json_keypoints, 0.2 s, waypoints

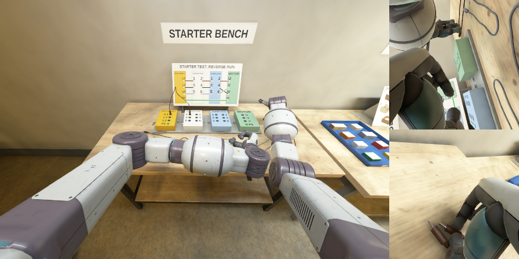R 927 -561 -2, 6 3 -100, 54 -84 0, 0, tips 23 43 132, 27 69 135, 9 54 81. L 661 -218 122, 79 44 -42, -51 86 -5, 11, tips 24 -36 133, 26 -81 135, 8 -54 93. Base. Head 0 43. Camera 180 0 622, 73 0 -68, 0 -100 0
{"right": {"points": [919.8, -564.4, 117.7, 921.2, -552.2, -2.1, 932.0, -569.1, -2.0], "thumb": [23.4, 43.3, 132.5], "index": [27.4, 69.1, 134.6], "middle": [9.0, 53.8, 80.6]}, "left": {"points": [566.0, -271.3, 172.4, 652.9, -204.7, 120.9, 668.8, -231.4, 122.5], "thumb": [23.8, -35.9, 133.0], "index": [25.8, -80.7, 135.3], "middle": [8.5, -54.1, 92.9]}, "base": [0.0, 0.0, 0.000], "head": [-0.002, 0.750]}

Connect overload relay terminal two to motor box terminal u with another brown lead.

{"right": {"points": [919.9, -564.4, 114.7, 920.9, -552.2, -5.1, 931.7, -569.2, -5.1], "thumb": [25.5, 52.3, 128.5], "index": [28.9, 60.9, 130.5], "middle": [9.0, 56.1, 78.3]}, "left": {"points": [566.5, -271.6, 172.1, 653.4, -204.8, 120.6, 669.3, -231.7, 122.2], "thumb": [23.0, -35.9, 132.8], "index": [25.8, -80.5, 135.3], "middle": [8.4, -54.2, 92.4]}, "base": [0.0, 0.2, 0.000], "head": [0.000, 0.750]}
